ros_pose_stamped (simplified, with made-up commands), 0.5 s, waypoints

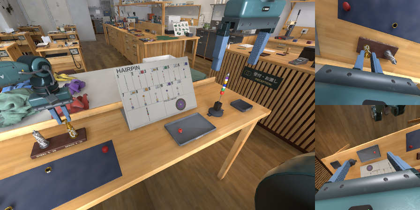R 348 -332 371, 0 0 -100, 0 100 0, 110. L 599 170 131, 0 0 -100, -15 99 0, 20. Base. Camera 111 -32 476, 76 -29 -59, -36 -93 0
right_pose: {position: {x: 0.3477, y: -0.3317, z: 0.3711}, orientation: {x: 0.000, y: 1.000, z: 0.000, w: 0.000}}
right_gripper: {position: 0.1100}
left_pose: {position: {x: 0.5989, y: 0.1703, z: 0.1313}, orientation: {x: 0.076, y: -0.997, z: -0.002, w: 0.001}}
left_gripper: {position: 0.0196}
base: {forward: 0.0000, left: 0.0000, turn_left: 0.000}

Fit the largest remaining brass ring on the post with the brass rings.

right_pose: {position: {x: 0.3476, y: -0.3318, z: 0.3711}, orientation: {x: 0.000, y: 1.000, z: 0.000, w: 0.000}}
left_pose: {position: {x: 0.6185, y: 0.1739, z: 0.1306}, orientation: {x: 0.077, y: -0.997, z: -0.003, w: -0.003}}
left_gripper: {position: 0.0118}
base: {forward: -0.0001, left: 0.0002, turn_left: 0.000}
